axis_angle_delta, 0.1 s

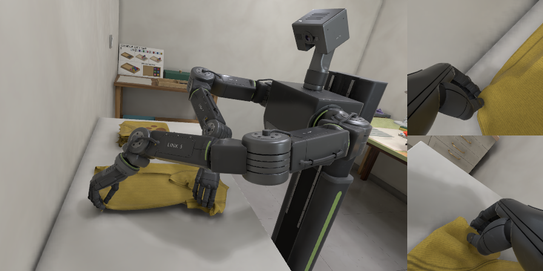R 405 161 40, 2 4 -100, 35 94 4, 0, tips 14 39 101, 19 50 106, 3 49 105, -11 44 103, -24 44 92. L 683 131 29, 0 5 -100, -100 0 0, 0, tips 15 -38 102, 18 -50 106, 4 -47 105, -11 -42 102, -23 -43 92. Base. Camera 620 701 472, -28 -89 -37, -96 24 15

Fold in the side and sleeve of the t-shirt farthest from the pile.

right position: 0.0 -1.4 2.1; rotation: 0.52 -0.14 0.85 6.5; thumb: 0.2 2.1 -1.2; index: -0.2 -1.9 -0.8; middle: 0.1 -0.8 -0.4; ring: 0.0 -0.1 0.0; little: 0.0 0.0 0.0
left position: 0.0 -0.3 1.0; rotation: 1.00 -0.01 0.00 4.5; thumb: 0.2 -2.3 -1.3; index: -0.1 1.9 -0.8; middle: -0.1 0.9 -0.4; ring: 0.0 0.0 0.0; little: 0.0 0.0 0.0
base: 0.0 0.0 0.0
